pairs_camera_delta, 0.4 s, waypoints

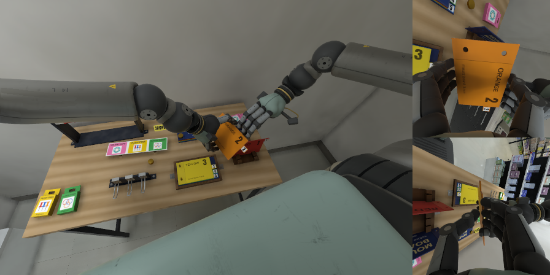R 137 -26 535, -68 69 24, -48 -18 -86, 2, tips 0 -12 145, 23 8 146, 0 8 146, -23 8 147. L 60 -14 575, 57 15 81, 63 -71 -32, 96, tips 0 59 145, 23 -54 146, 0 -55 146, -23 -55 147. Base. Head -22 55. Camera 655, 0 -57 -82

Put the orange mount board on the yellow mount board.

R: position x=+28 y=-1 z=+23 rotation rx=+16.1 ry=-6.3 rz=-21.8 grip=+12 thumb thumb_x=+0 thumb_y=-5 thumb_z=+0 index index_x=+0 index_y=+7 index_z=+0 middle middle_x=+0 middle_y=+6 middle_z=+0 ring ring_x=+0 ring_y=+7 ring_z=+0 | L: position x=-37 y=+39 z=+13 rotation rx=-10.9 ry=-13.4 rz=-11.1 grip=-15 thumb thumb_x=+0 thumb_y=-10 thumb_z=+1 index index_x=+0 index_y=+6 index_z=+0 middle middle_x=+0 middle_y=+5 middle_z=+0 ring ring_x=+0 ring_y=+3 ring_z=+0 | base forward=+0 left=+0 turn_left=+0.0
